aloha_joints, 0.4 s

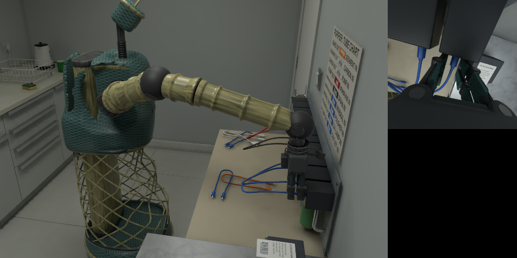R joints 129 45 22 55 -46 -74 -9, 860 -705 1042, 7 -1 -100, -4 -100 1, 29. Torso joints 585. Base. Camera 680 -1683 1688, -14 90 -41, 99 16 0
[2.257, 0.792, 0.382, 0.963, -0.803, -1.300, -0.153, 0.26, 0.585, 0.000, 0.000, 0.000]

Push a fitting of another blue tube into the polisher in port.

[2.317, 0.797, 0.361, 0.994, -0.808, -1.324, -0.142, 0.39, 0.585, 0.000, 0.000, 0.000]
